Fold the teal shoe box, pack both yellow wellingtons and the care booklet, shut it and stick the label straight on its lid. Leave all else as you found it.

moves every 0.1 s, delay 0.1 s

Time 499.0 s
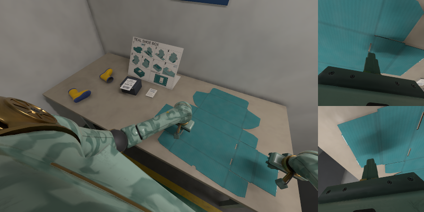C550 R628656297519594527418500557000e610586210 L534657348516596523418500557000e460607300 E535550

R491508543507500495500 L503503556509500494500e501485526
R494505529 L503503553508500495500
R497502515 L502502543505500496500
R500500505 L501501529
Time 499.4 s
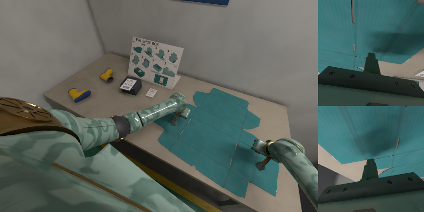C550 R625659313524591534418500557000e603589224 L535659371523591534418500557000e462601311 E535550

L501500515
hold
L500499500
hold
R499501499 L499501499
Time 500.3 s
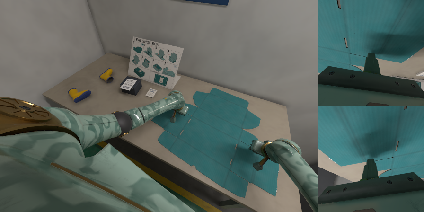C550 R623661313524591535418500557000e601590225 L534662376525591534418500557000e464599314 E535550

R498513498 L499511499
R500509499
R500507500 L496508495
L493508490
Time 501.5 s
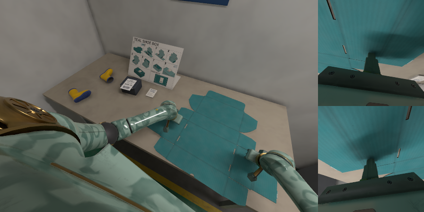C550 R617665304525590536418500557000e602594215 L526665364526590536418500558000e450605306 E535550

R488507482 L494502491
R490506486 L497494497
R494501491 L503479511
R498493496 L509468525
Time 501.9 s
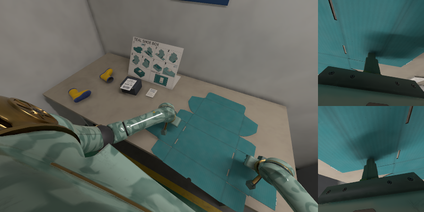C550 R613665298525590536418500558000e602595208 L523664360525590535418500558000e447606304 E535550

R509478507 L511476539
R521468517 L511490548
R534477523 L508498542
R541490525 L506499529
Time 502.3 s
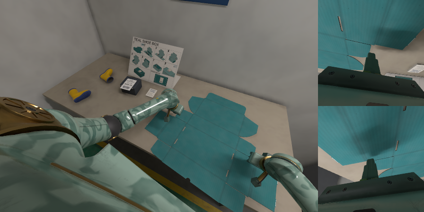C550 R616658300524590535418500557000e605592210 L527655375524591534418500558000e455600313 E535550

R536497521 L503499514
R524498514 L500499504
R512498507
hold
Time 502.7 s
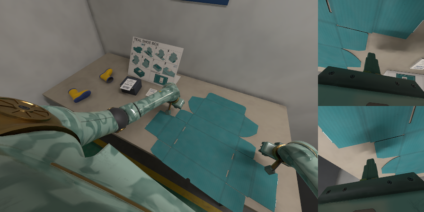C550 R631655309524591534418500557000e606588220 L529655383525591534418501558000e460597317 E535550

R500500500
hold
R500502500 L500501500
R500508502 L501508500
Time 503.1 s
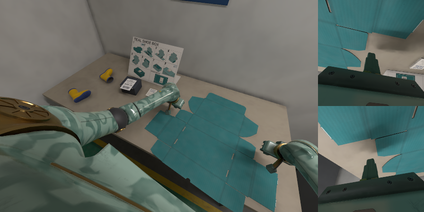C550 R632655310524591535418500557000e606588221 L529655383525591534418500558000e460597317 E535550

R500514504 L502515500
R500518504 L502518501500499500500
R500518504 L502517501
R500513502 L500513500
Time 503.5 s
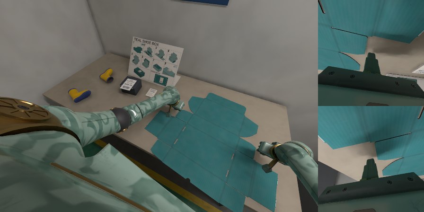C550 R632662311524591534418500557000e603589224 L529661384524591534418500557000e463597317 E535550

R500508500500499500500 L500508499
R500506500 L500506499
R500506500 L500506500
R499506500 L500506500
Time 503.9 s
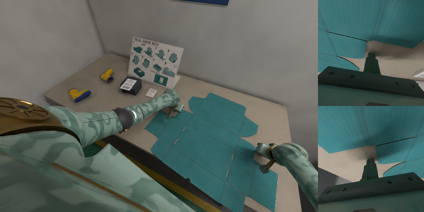C550 R632665312524591535418500557000e601589227 L530665383524591534418500557000e465596316 E535550

R500506499 L499505500
L499506500
hold
hold
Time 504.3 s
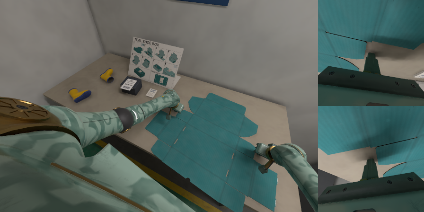C550 R632666312524590535418500557000e601590229 L530665384525590535418500557000e466596317 E535550

R495502502 L503502497
R492500504 L507500494
R491499505 L508499494
L503499497500500500500
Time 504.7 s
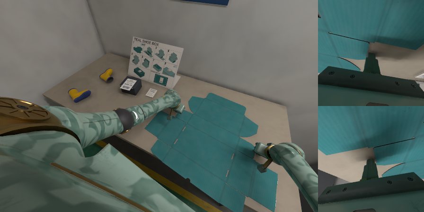C550 R630666313524591535418500557000e600590228 L531665382524591534418500557000e466597316 E535550

hold
hold
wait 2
R498499501 L502499498
R497500502 L503499497
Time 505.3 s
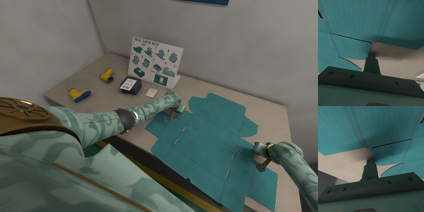C550 R630666313524591535418500557000e600590228 L532665382524591535418500557000e466597316 E535550

R496500502
hold
hold
R496499502 L504499497
R496498502
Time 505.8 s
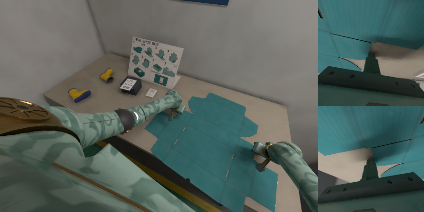C550 R630666313525591534418501557000e600590229 L532665382523591535418499557000e466597315 E535550

R496495503 L504495497
R496491503 L505491497
R495487503e506496497 L505487497e496498503
R494485503e507495496 L505485496
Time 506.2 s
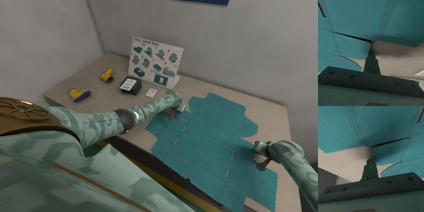C550 R630664313525591534418501557000e600590228 L532663382523591535418499557000e466597315 E535550

R493482504 L506482496
R492479506 L508480494
R487476510501500501500 L514476491
R481476514 L520476487
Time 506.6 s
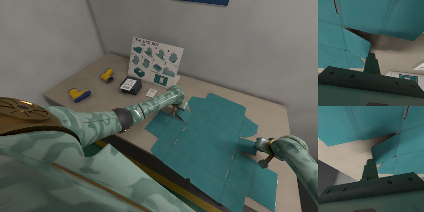C550 R628656315525591534418501557000e603588226 L534655380523591535418499557000e464597316 E535550

R472482520 L528482481
R466491524 L535491476
R461500527 L539500473
R465502525 L536503476
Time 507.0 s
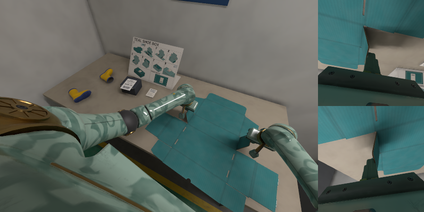C550 R616649323524591534418500557000e600588231 L546648372524591535418500557000e470597314 E535550

R468510522 L531510477
R473518518 L525518481
R481524512 L518524487
R488526507 L512526491
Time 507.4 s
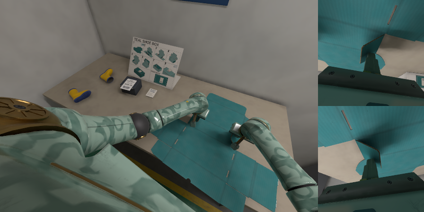C550 R603655332524591535418500557000e591589241 L558654364524591535418500557000e481596310 E535550

R493524504 L506522495
R496519502 L503518497
R498510500 L501511498
R500500499 L499501500
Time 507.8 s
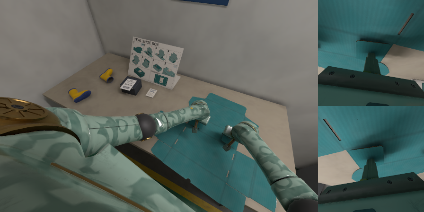C550 R600664334524591535418500557000e584589246 L561663362524591535418500557000e487594308 E535550

R505488496 L495487503
R511474492e523499484 L489472507
R514465489 L485465510
R515465488 L484466511e481502510
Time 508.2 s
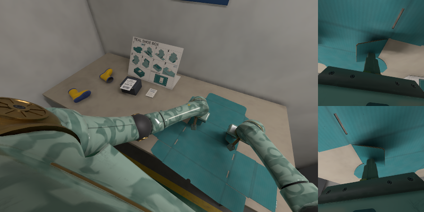C550 R603657331524591535418500557000e588589243 L558656363524591535418500557000e483595309 E535550

R517466488 L484467512
R519467488 L483468513
R520469487 L481469513
R519472487 L481472512
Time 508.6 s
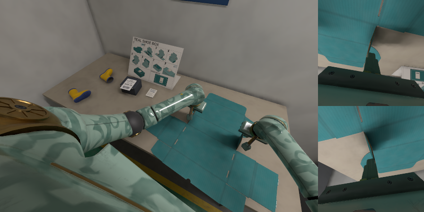C550 R611643326524591535418500557000e598587236 L551642369524591535418500557000e475596312 E535550

R511482492 L488482508
R504493497
L499499501
hold
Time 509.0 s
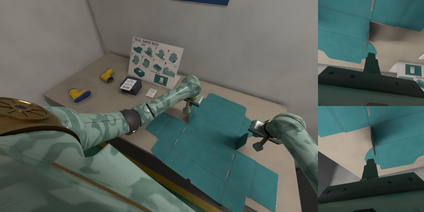C550 R615637324524591535418500557000e602585232 L547636371524591534418500557000e472596314 E535550

hold
hold
R489500489503497499500 L501500491498500502513
R478501477506494498500 L502501480495500504537
R467502463509491497500e510514450 L503500469492500506500
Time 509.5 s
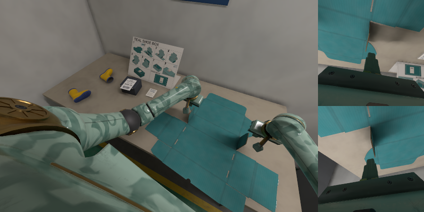C550 R613636322524590536417500556000e603586229 L547636370523591533418500557006e473596314 E535550

R460502456511489496500e509512442 L504500462489500507525
R456503453512488496500 L504501460488500508500
R454503452512487496500 L504502459489500508523
R453503451512487496500 L505504459489500508500
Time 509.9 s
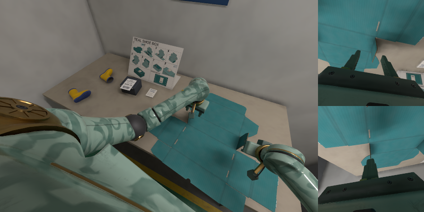C550 R597637305522582553409497542000e606592206 L548636356514597520418500557061e479597309 E535550

R454502451512487496500 L506508461489500508516
R454502451513487495500e494495446 L508515466490500507500
R453504452513487495500e491492450 L510522471492500506500
R451509454512487496500 L511529476495500504500
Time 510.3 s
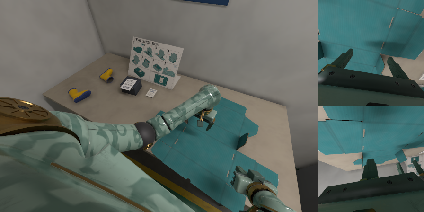C550 R578638284516569570403497524000e604592182 L551640339503600504418500557100e487598302 E535550

R449516458511488497500 L511533481498500501500
R449528467507492498500 L509537487
R452538477e465521488 L506536493
R461550486e465524499 L503530497
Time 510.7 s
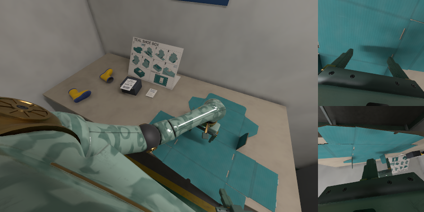C550 R558646267507558581400500509000e595593166 L556654331499600500418499557100e491597300 E535550

R475555495e469522507 L501521499
R493555509e478520518 L500514500
R509548521e488517527 L500509501
R517528527e499510526 L500507501
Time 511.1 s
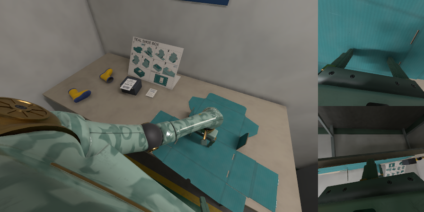C550 R547668265507557582400500508000e581603169 L557664330499600500418500557100e492596300 E535550

R517510524 L500507501
R511501514
hold
R502499502
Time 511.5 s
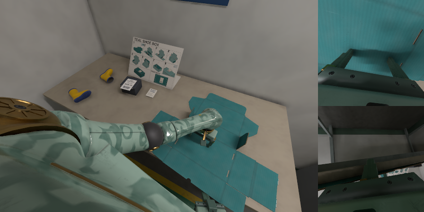C550 R552676275507557582400500508000e582606178 L557666331500600500418500557100e493595300 E535550

L498505499
R500497501
R499487499
R499475498
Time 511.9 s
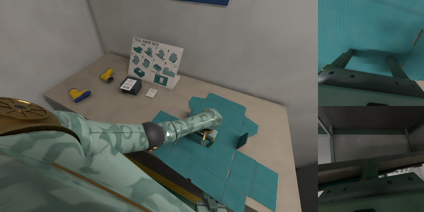C550 R553675275507557582400500508000e582606178 L557666330500600500418500557100e493595300 E535550

R499467500
R502462504e516491497
R508460512e520491504
R514461521499500500500e521492512
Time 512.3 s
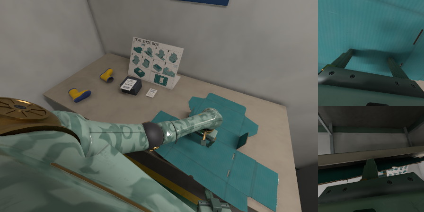C550 R553662275507558581400500508000e587602175 L557666330500600500418500557100e493595300 E535550

R519468529496500500500e521493522
R523477534494500500500e521494531
R525489538493500500500
R525499537493500501500
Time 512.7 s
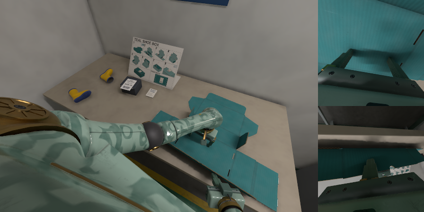C550 R560650285507562578400500508000e596599183 L557665331500600500418500557100e493595301 E535550

R522509533494500501500
R519515528494500500500
R513517519495500500500
R509514512497500500500
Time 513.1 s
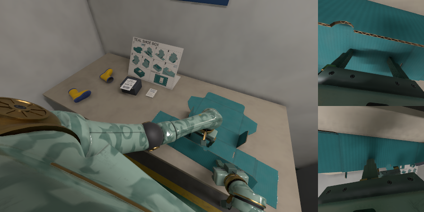C550 R569653298505570571400500508000e600598197 L557666331500600500418500557100e493595300 E535550

R505508506498501500500
R502503502500501499500
R498490496503500499500
R493475489506500499500e504496483
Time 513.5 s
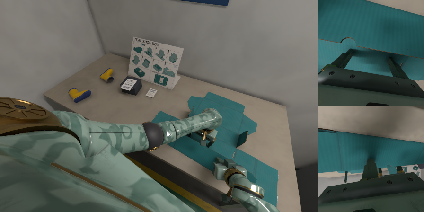C550 R571655301506572569400500508000e600598201 L558666331500600501418500557100e493595300 E535550

R489467484507500499500e504496479
R486467480506500500500e502497477 L497503499
R485467480505500500500e501498479 L498494499
R486468481504501500500e500497483 L498484499
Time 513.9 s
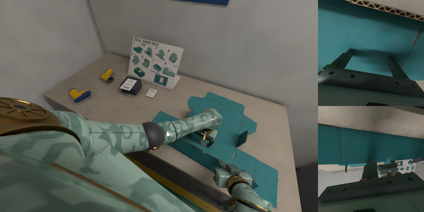C550 R566643294506567574400500508000e601597192 L557666330500600500418500557100e493595300 E535550

R491480487503501500500 L499484500
R497493495
hold
R500500500
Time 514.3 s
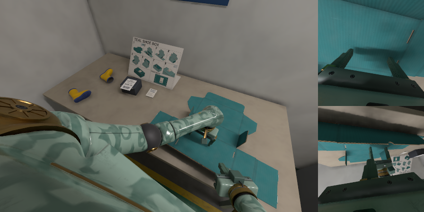C550 R563635289506563577400500509000e601596187 L557661330500600500418500557100e492596300 E535550

hold
R501500497500504503500 L496495498500496499500
R505500492500514509500 L488487495501486496500
R510501486500527517513 L478477493501475493483e466527483
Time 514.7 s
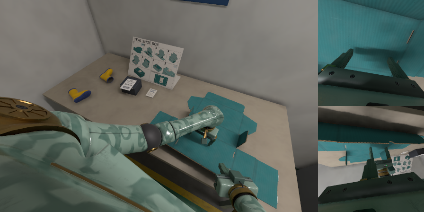C550 R563635289507564577401498511000e600596187 L556661330500600500417500555100e490597299 E535550

R514501480500538524500 L468467491501465491500
R517502477500544528514 L461461490502458490472
R518502475500547529500e456518481 L457461490502455489500
R518503474500548530514e453517486 L454465489502455489483e471516452
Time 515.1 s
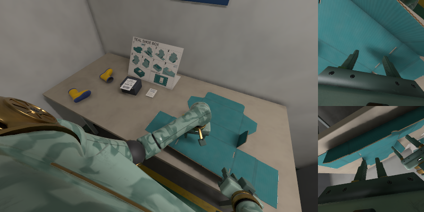C550 R569635281522569569424468556027e588603178 L544648326513599505401512511068e476609287 E535550

R518503475500548530500e449516491 L450472488502455490500e467512457
R519503476499548530504e445515498 L447481487501454489495e462508456
R519504476499548530500e443514506 L444491486501454489500e457504452
R518509478499545528500e448511513 L447503488501459490500e453499457
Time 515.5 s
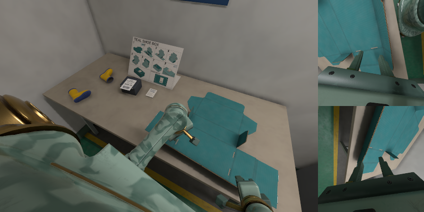C550 R577636271530582549496450586045e567609174 L523636321522596519419529449046e461614267 E535550

R518517483499541525500e458509518 L454517493501468493500e451496468
R516523492500531518500 L469525498501479495500e459495483
R511523501500515509500 L488525504e477497498
R507521506 L500523506e490499507
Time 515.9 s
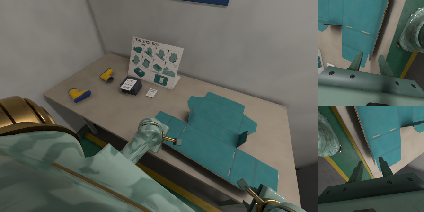C550 R584643264521592533560461570045e551613180 L505641318521593531455538419046e442613253 E535550

R505521507 L505521507e496501510
R505516508498492497463 L505516508502508503462e494501517
R506505509495477491500 L506505509506525509500e490501531
R507496511492465487500 L509497510509539513500e488500542
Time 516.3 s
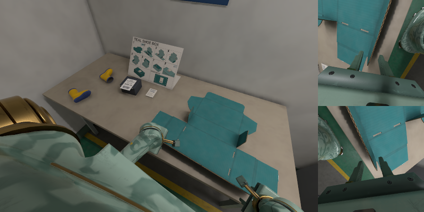C550 R587652267520593532560463571036e554613181 L505650321521592532453538421031e439613258 E535550

R506494514491461487500 L513494511509543514500e492499545
R505493516491460487500 L515493510509544515500e497496546
R502493518491460487497 L517493507509544515500e500494544
R499493517491461487500 L518495503509544514500
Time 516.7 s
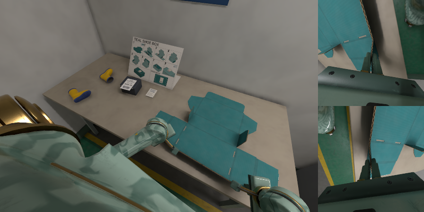C550 R589650273521592532506466594006e571611184 L511648326520592532410531469006e435613277 E535550

R497496515491460487505 L518496500510544515500
R494497514491460487500 L519497497510544515500
R491497516491460487500 L519498493509544515500
R488497515491460486500 L517500490509544515500e510491529
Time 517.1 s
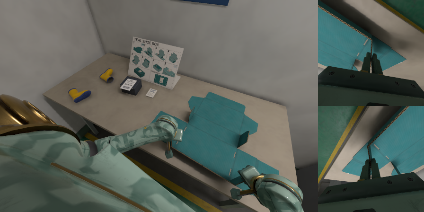C550 R588648280521592532447483583005e583607190 L519646326521592533406509534006e438610292 E535550

R486498514491460486500 L515502488509544515500
R485499511491460487500 L513503486509544515500
R485500508491461487500 L510505483509544515500
R483501506491460487500 L507505485507537512500
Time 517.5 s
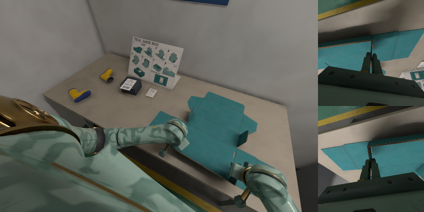C550 R582647285521592532408507539005e590604198 L526646322520592533447482583006e442606303 E535550

R481502503491460487500 L503503491503519506500
R484502501493468489500e510493511 L499501500499497499500
R492501500496483494500 L494499508494476491500
R502500499501503501500 L490498513491461486500e489506486
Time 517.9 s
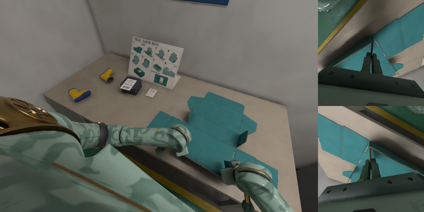C550 R575648287521592532405527484006e595601203 L528647318520592533475473593006e444605306 E535550

R511498497506525509500 L488497516490456485500
R517497496508538513500 L486499511491460487533
R519497495509543515500 L485502502494471490500
R516499492509539513533 L484504495496481494540
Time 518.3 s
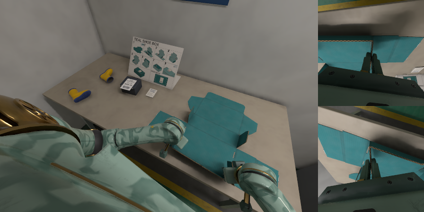C550 R579647286521592532402518512005e593602200 L523646324521593532425494566020e440607299 E535550

R508502486507527509500 L486503493498488496500
R501504483504517505540 L489498492499492497511
R499504484502512504523 L492488491499495498500
R497499487502508503524 L493482488500501501513
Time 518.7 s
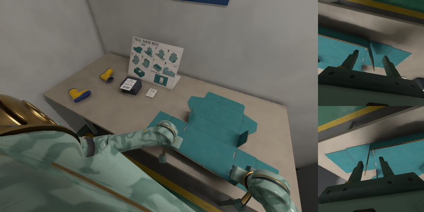C550 R583648281521592532416500554047e589605193 L517647321521592532413503549071e434609293 E535550

R495489489501504501500 L494481483502510504500
R492482489499498499514e501498495 L494487480505521507510e494496506
R486481487497490496500e505496496 L493497480507532511500e490491517
R484487486495479493510e508494495 L494504485506531511500
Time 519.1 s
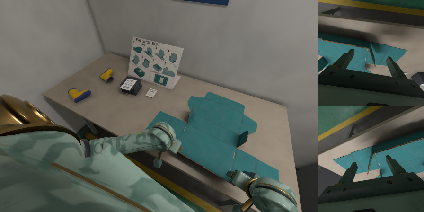C550 R581644276521592532419497559085e588605189 L514640314521592532421497561094e432609292 E535550

R485497487493468489500e514491495 L496504493503518506500
R490503490493469489500
R495503494496483494500
hold
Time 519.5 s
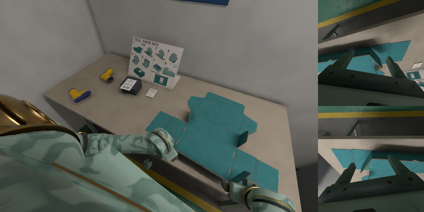C550 R575642270521592532404514524095e593602187 L512641311521592532443485580094e430606297 E535550

hold
R500500500
R502505501500500500500 L501504501
R504514504 L504513503501500500500
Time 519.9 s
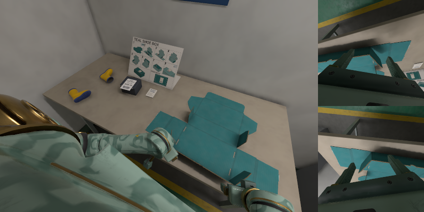C550 R575642270521592533403515520095e593601186 L512641311521593532442485580094e430606297 E535550

R507521506 L506521505
R506523508501499500500 L507524507
R505520511500495498500 L508520509501504501500
R503510516497487495500 L512510510503512504500
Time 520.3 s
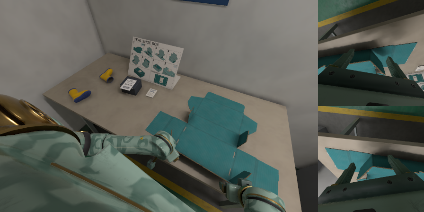C550 R577651273521592533403516518095e594601187 L515650313520592533443484581094e431606297 E535550

R501501518495479493490 L516502508505521506491
R497498518494473491500 L517498504506527509500
R492497514493470490481 L516497499507531511477
R489498510493469489500 L514498495507532511500e517493518
